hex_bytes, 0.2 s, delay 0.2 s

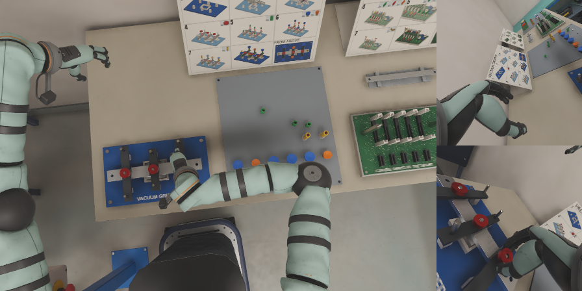R -117 979 107, 1 100 0, -34 1 94, 29, tips 12 19 105, 20 60 105, 5 61 105. L -301 746 311, 0 100 0, -79 0 -62, 50, tips 13 -8 105, 20 -71 106, 5 -71 106. Base. Camera 1042, 0 99 17, 100 0 0

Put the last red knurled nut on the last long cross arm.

8027F38088107FF2E29D08077F48008008008008008008008027FC800800800800612800800800800800800800800800800800800
